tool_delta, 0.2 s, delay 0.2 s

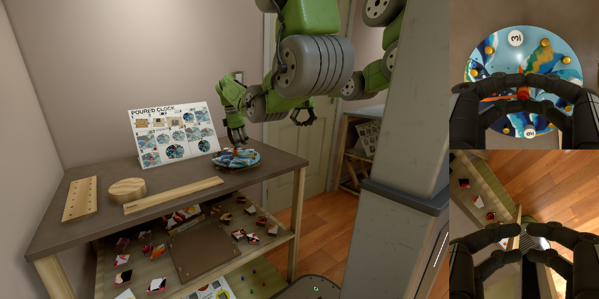R 386 260 1012, 0 100 0, 100 0 -6, 5, tips 18 -11 131, 18 10 131, -18 11 131, -18 -11 130. L 49 287 833, 16 98 6, 34 0 -94, 0, tips 18 7 131, 18 -5 130, -18 -6 131, -18 7 131. Base. Camera 1211, -2 34 94, 100 5 0

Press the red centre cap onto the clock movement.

R500500500500500500501t500500500i500500500m500500500r500500500 L497503523t500498499i500502499m500502498r500498498 B500500500
